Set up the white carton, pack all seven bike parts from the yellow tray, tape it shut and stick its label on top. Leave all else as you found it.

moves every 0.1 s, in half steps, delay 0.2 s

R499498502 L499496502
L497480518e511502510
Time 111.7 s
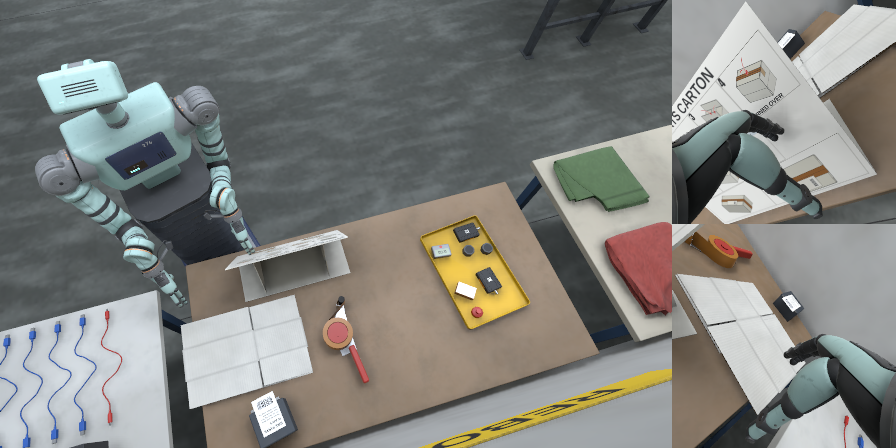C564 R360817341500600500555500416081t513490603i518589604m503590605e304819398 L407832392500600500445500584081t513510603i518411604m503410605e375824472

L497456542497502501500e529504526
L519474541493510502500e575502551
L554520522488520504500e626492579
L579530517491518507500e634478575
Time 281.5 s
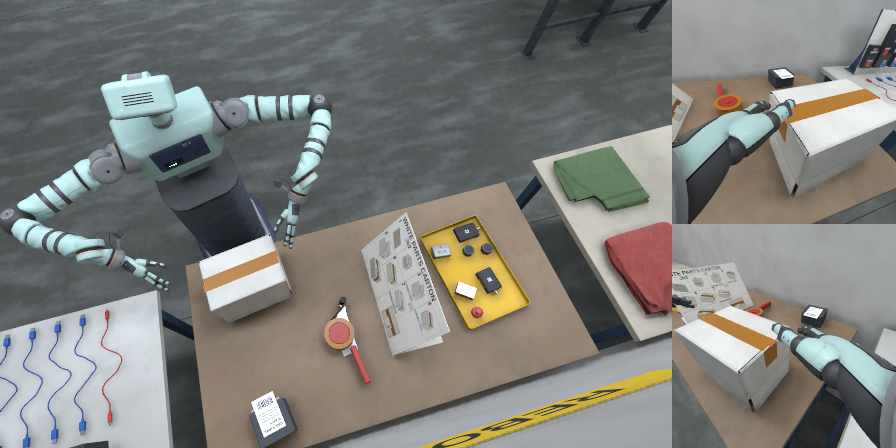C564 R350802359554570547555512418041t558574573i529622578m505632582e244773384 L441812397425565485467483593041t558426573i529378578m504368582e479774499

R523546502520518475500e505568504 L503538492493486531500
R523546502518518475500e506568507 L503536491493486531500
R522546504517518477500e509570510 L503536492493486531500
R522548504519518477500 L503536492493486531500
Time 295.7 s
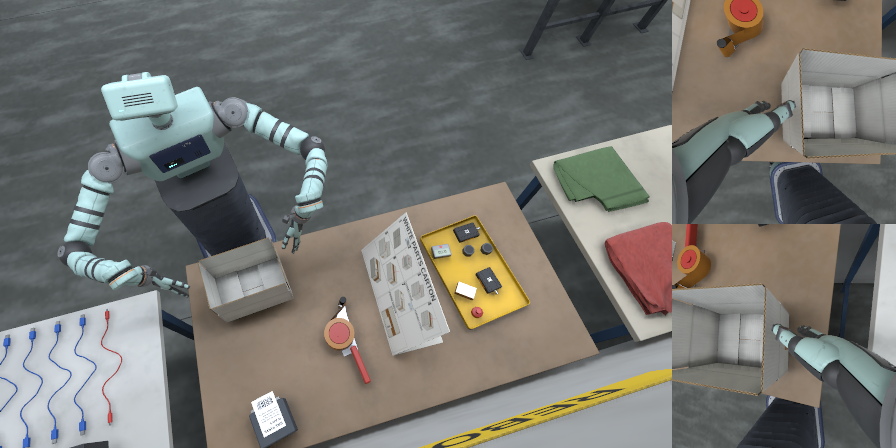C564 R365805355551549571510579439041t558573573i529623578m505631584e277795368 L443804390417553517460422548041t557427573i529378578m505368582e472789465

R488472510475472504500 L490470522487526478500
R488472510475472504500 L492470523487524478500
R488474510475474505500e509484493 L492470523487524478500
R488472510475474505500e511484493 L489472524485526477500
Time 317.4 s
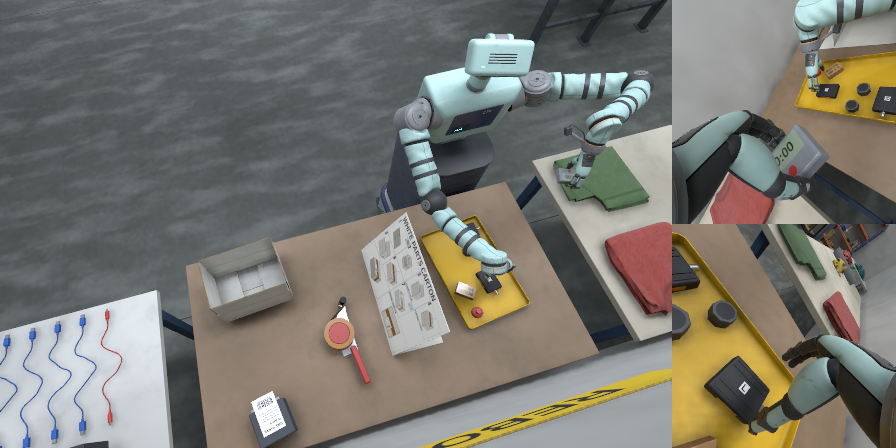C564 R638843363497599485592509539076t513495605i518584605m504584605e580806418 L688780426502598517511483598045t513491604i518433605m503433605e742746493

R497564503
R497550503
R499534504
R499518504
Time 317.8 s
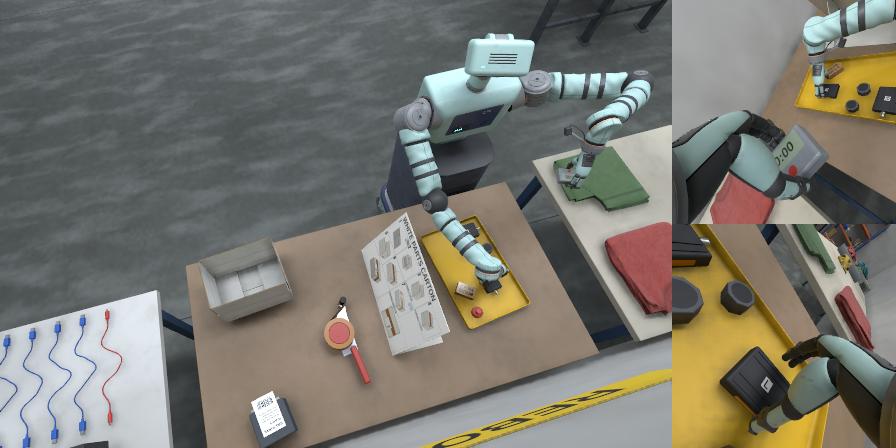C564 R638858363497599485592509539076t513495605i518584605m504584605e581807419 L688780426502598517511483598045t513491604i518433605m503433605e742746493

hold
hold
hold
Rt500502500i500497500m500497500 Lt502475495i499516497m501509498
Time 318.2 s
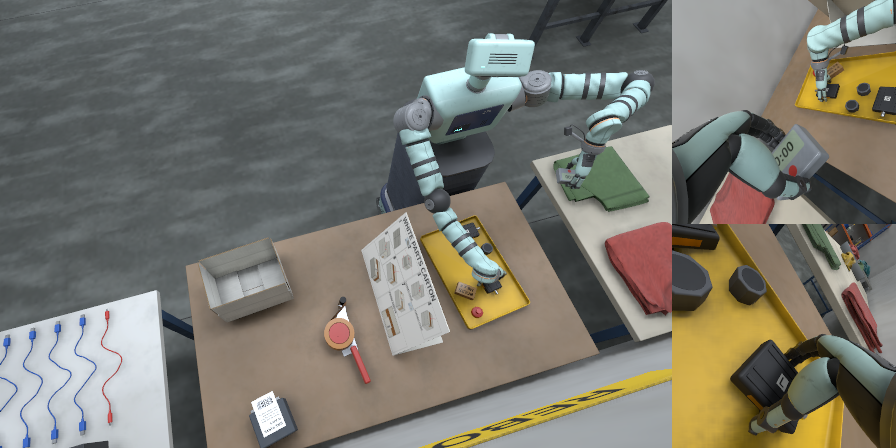C564 R638863363497599485592509539076t513495605i518584605m504584605e583807420 L688780426502598517511483598045t513491604i518433605m503433605e742746493

Rt500505500i500495500m500495500 Lt503470494i499519496m501511498
R497496503i500495500m500495500 Lt503470493i499520496
Rt500504500i500495500m500495500 Lt503468492i500521495m500512497
Rt500504500i500495500m500495500
Rt500504500i500495500m500495500
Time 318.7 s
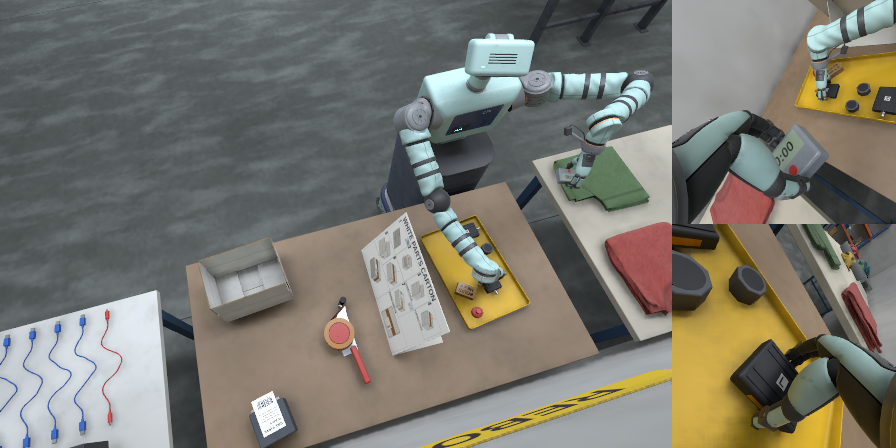C564 R638863363497599485592509539066t513500605i518578605m504578605e583807420 L688780426502598517511483598044t514490605i517433605m504433605e742746493

Rt500504500i500495500m500495500
Rt500499500i500499500m500499500
Rt500511500i500493500m500497500
Rt501523498i499486499m500494499
Rt502533495i499480498m500490498
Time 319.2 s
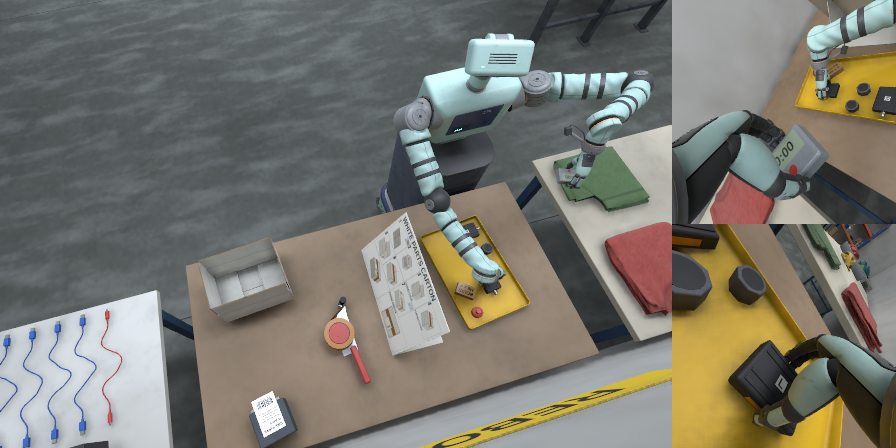C564 R638863363497599485592509539058t513504605i518574605m504574605e583807420 L688780426502598517511483598044t514490605i518433605m504433605e742746493

Rt502531496
Rt502531495i500478497m500487498
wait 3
Lt501469492m500512497
hold
R497490503
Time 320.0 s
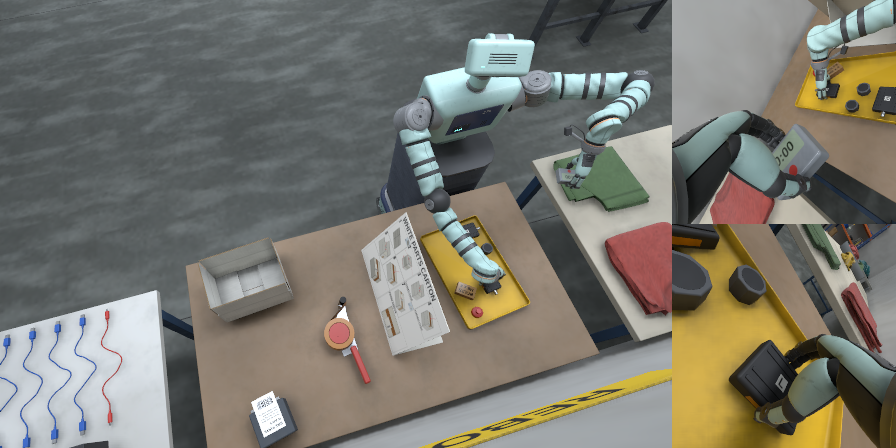C564 R638863363497599485592509539056t513504605i518573605m504573605e583807420 L688780426502598517511483598044t514490605i518433605m504433605e742746493

R497464503
R499434504
R498412506
R496398505
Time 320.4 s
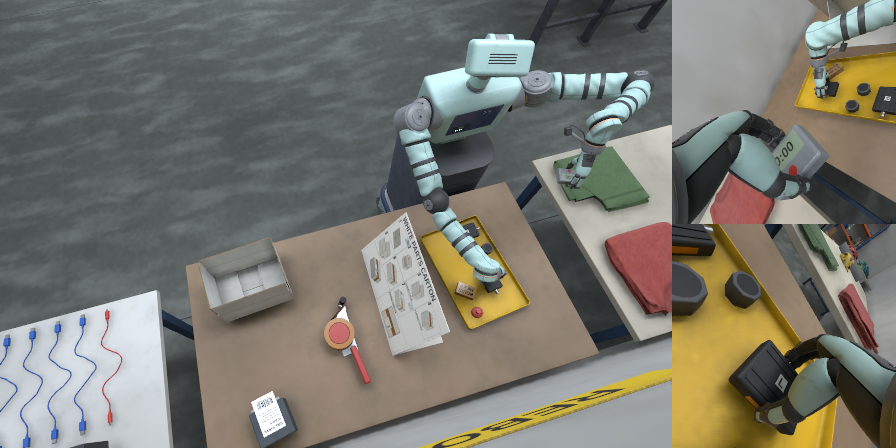C564 R638856363497599485592509539056t513504605i518573605m504573605e581808419 L688780426501598517511483598044t513490605i518434605m504433605e742746493

R497392503
R499390502
R497386501
R497386503
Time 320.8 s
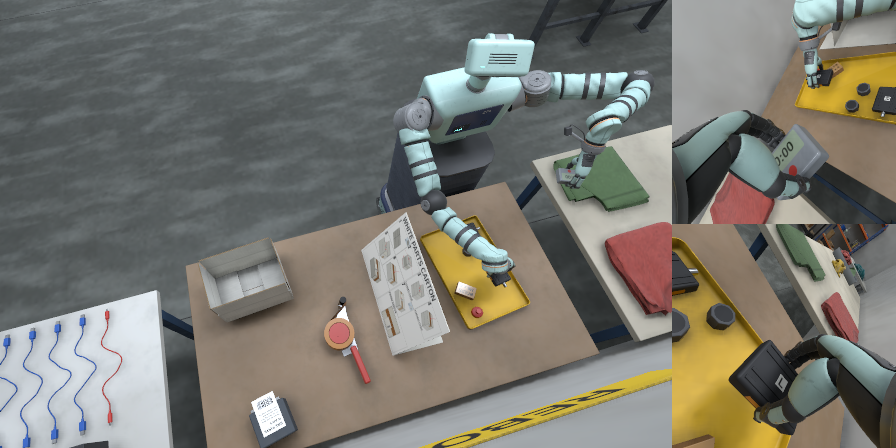C564 R638834363497599485592509539056t513504605i518573605m504573605e579803416 L688780426502598517511483598044t513490605i518434605m504433605e742746493

R499386504
R497386503
R493386506
R485390512t501532495m500488499e503442486
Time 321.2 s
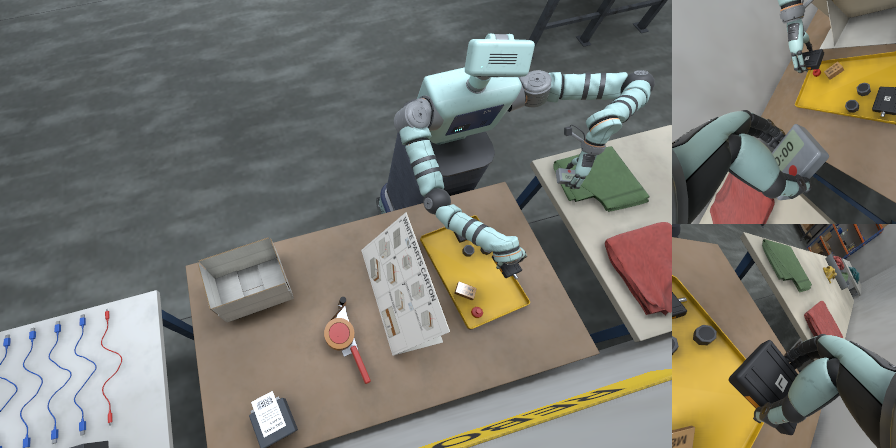C564 R638809363497599485592509539056t513504605i518573605m504573605e580791412 L688780426502598517511483598044t513490605i518434605m504433605e742746493

R473398522
R464408527503506499500
R464434527504520500500
R468456524504532501500
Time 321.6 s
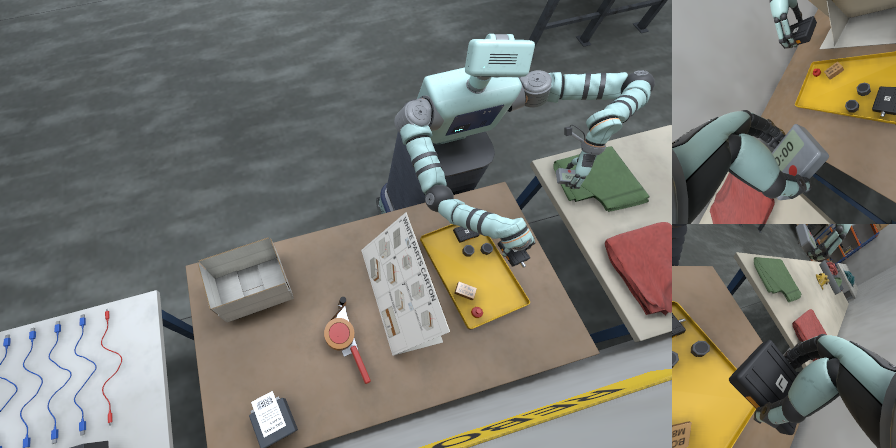C564 R634787367497599485592509537056t513504605i518573605m504573606e576781408 L688780426501598517511483598044t513490605i518434605m504433605e742746493

R469468525506536502500
R469470527506538502500
R464472527506538502500
R461476530506538500500
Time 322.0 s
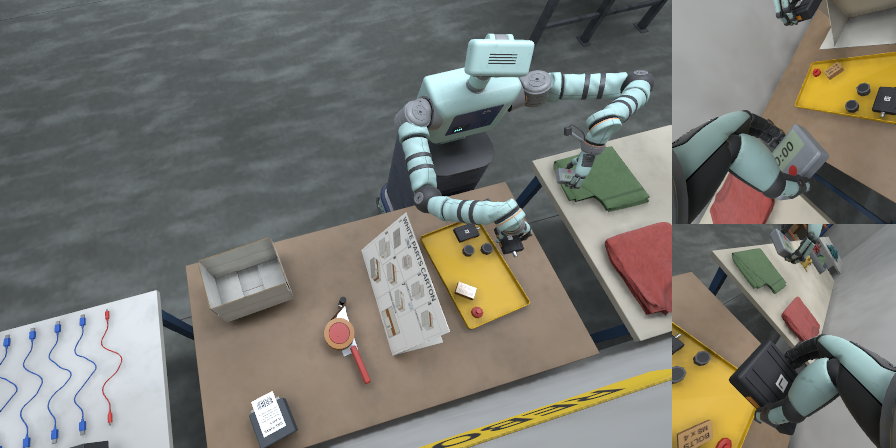C564 R627779372492599490599509512056t512504605i518573605m504573606e565780407 L688780426501598517511483598044t513490605i518434605m504433605e742746493

R458478533506536500500e451498501
R455480535506536502500
R455484535506538502500
R454484536504538501500
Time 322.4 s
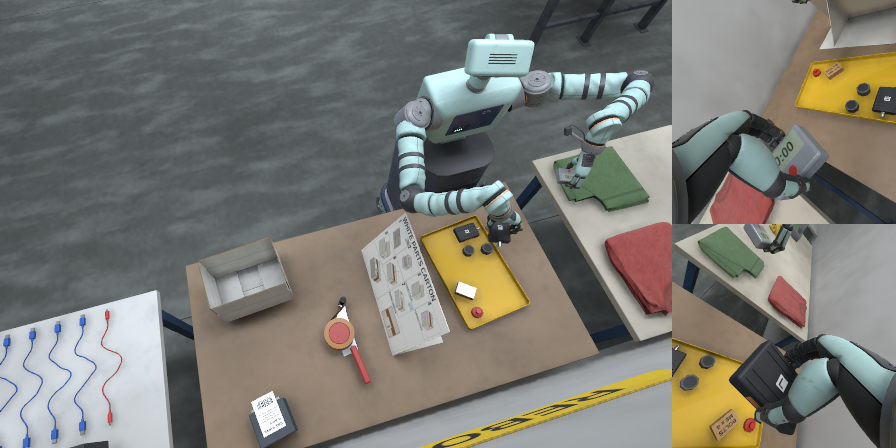C564 R618775379489599496598510483056t512504605i518573605m504573606e553779407 L688780426501598517511483598044t513490605i518434605m504433605e742746493

R454484538506538502500
R453484536506538502500
R453484536506536502500
R454482536506536502500e444472520
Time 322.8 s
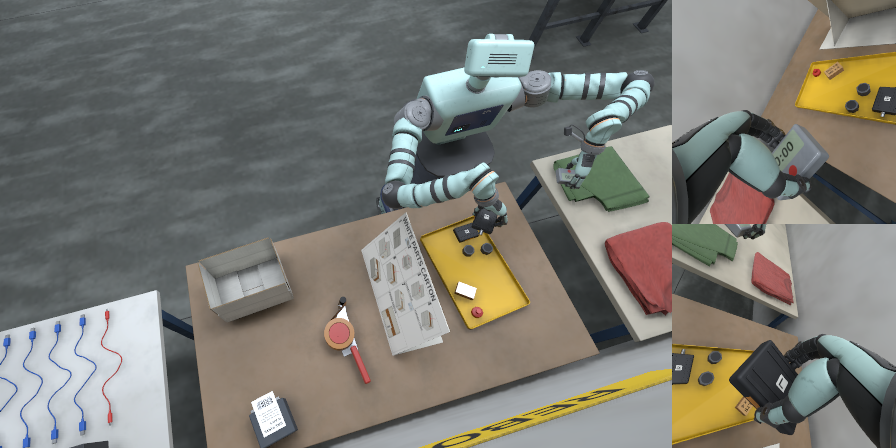C564 R607772387487599503589512456056t512504605i518573605m504573606e538773409 L688780426501598517511483598044t513490605i518434605m504433605e742746493

R454482536504538501500
R453484536504538501500
R453484536506538502500
R457484535506534502500
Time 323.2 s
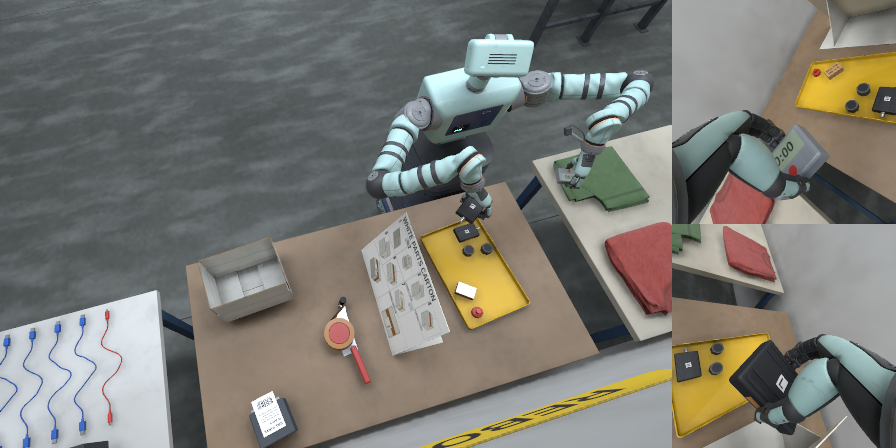C564 R597769395488599509572515432056t512504605i518573605m504573606e525764415 L688780426501598517511483598044t513490605i518434605m504433605e742746493

R475488523504520501500
hold
R500496500 L500498500
R500496500500500500500
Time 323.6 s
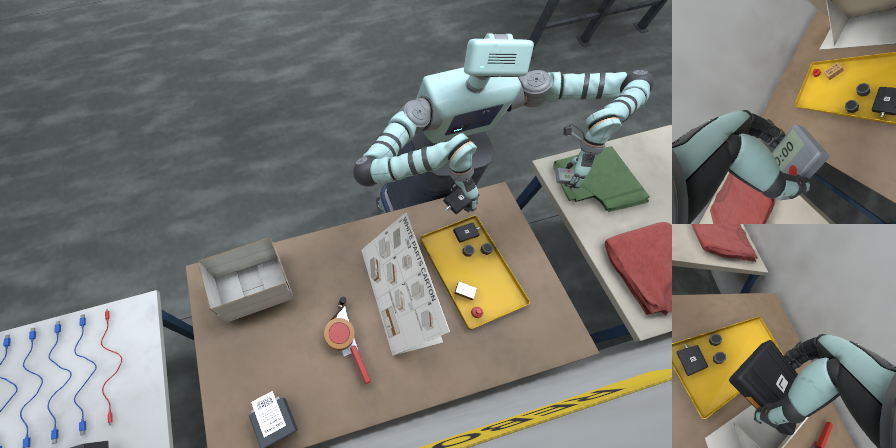C564 R591768400489599513560517422056t512504605i518573605m504573606e518758420 L687780426502598517511483598044t513490605i518434605m504433605e742746493

hold
hold
L498496506
L500496506
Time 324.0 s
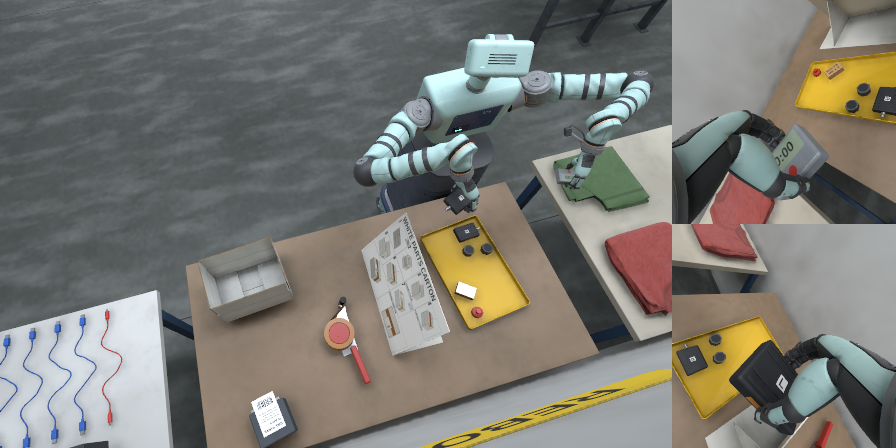C564 R591768399489598514560517422057t512504605i518573605m504573606e518758420 L687780426502598517511483598044t513490605i518434605m504433605e742746493

hold
hold
hold
L499496502 B500499500
B500495499
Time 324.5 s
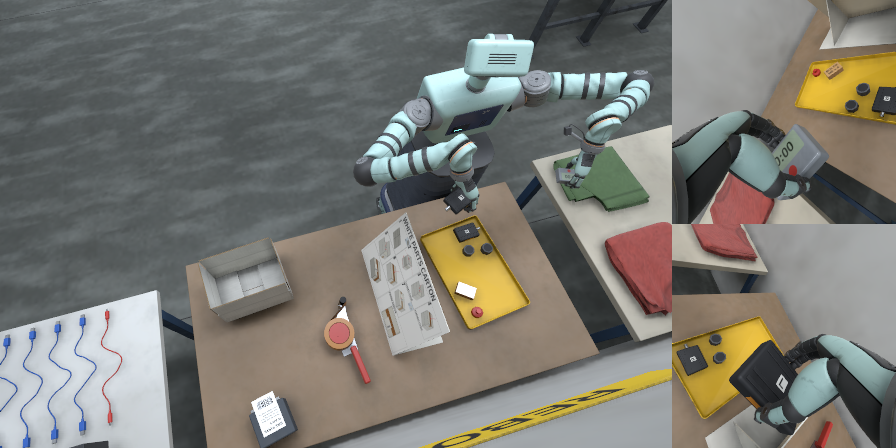C564 R591768399489598514560517422057t512504605i518573605m504573606e518758420 L687780426502598517511483598044t513490605i518434605m504433605e742746493

B500490499
B499484498
B499478497
B499473496
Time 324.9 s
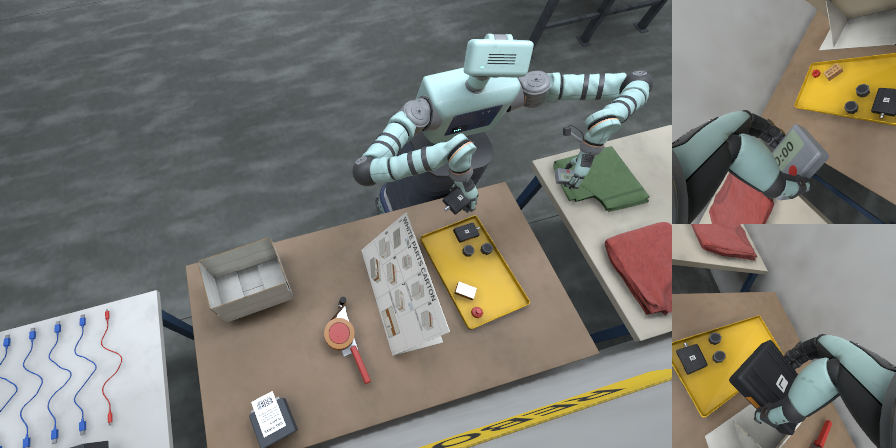C564 R589767399489598513560517422057t512504605i518573605m504573606e514758419 L685780425501599517511483598044t513490605i518434605m504433605e738746491

Rt503532495m500488498 B498468495
B498463495
B498459495
B498454494
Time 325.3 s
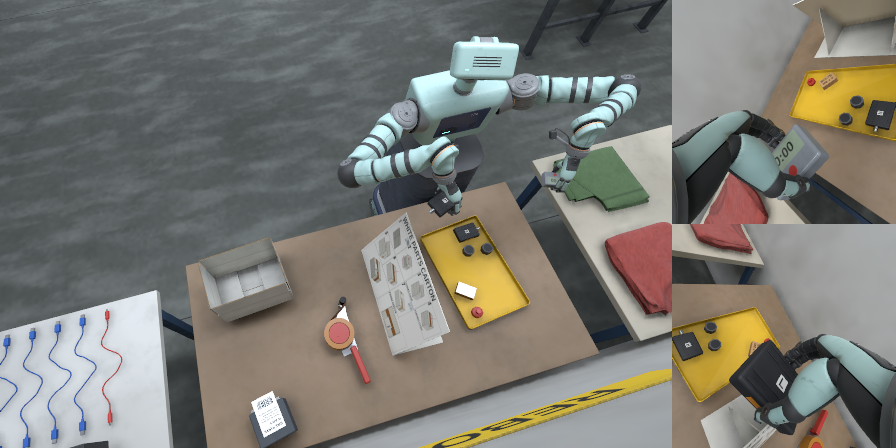C564 R574768396489598514559517421057t513504605i518573605m504573606e499758417 L671780421502598517513483598044t513490605i518434605m504433605e724746487

B498450493
B498446492
B497442491
B497439491
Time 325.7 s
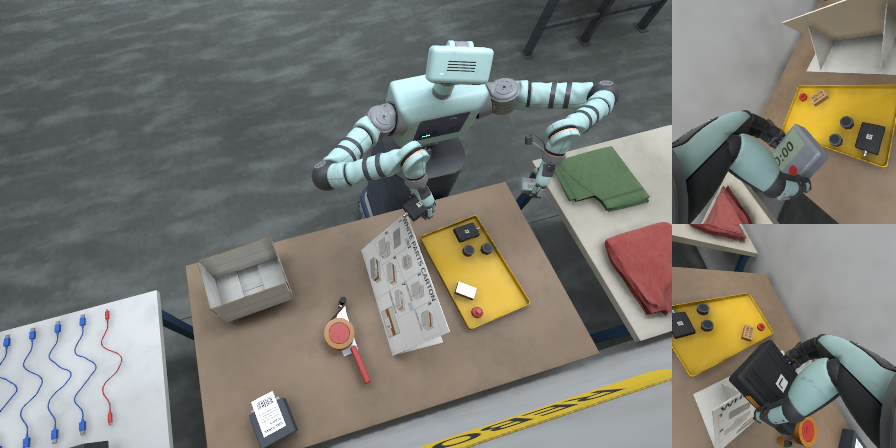C564 R551767392489598514557517420057t513504605i518573605m504573605e475758415 L648780416502598517515483597044t513490605i518434605m504433605e702746479

B497437491
B497435491
B497432491
B496430491
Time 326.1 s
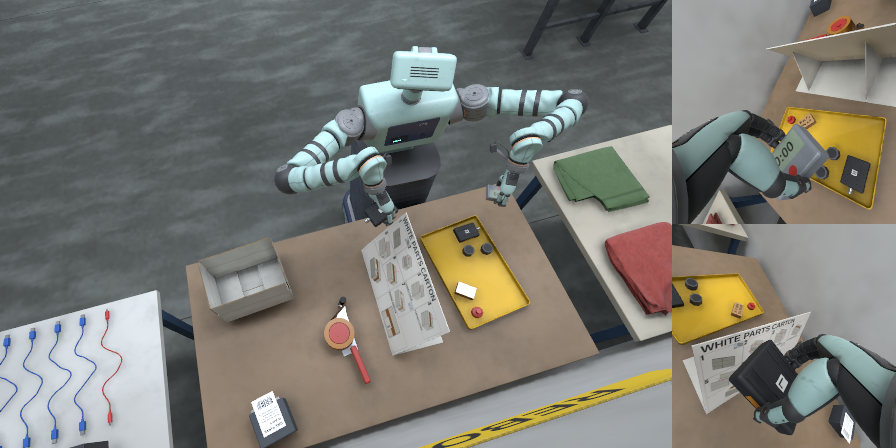C564 R521768388490598514555517418057t513504605i518573605m504573605e445758413 L618780409503598517517483597044t513490605i518434605m504433605e673746471

B496429490
B497429490
B497428490
B496428490
